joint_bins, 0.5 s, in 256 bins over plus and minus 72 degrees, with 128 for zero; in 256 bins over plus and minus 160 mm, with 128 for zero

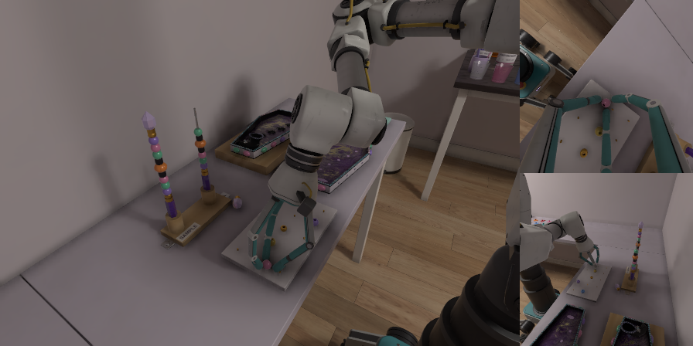R joints 90 23 -114 136 51 -62 114, 374 122 27, 12 34 -93, 98 13 17, 23, tips 0 -18 199, 16 9 199, -15 9 199. Torso joints 294. Camera 167 430 492, 47 -67 -57, -83 -56 -3

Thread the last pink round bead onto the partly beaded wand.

128 128 128 128 128 128 128 18 128 134 128 125 126 128 133 126 128 128
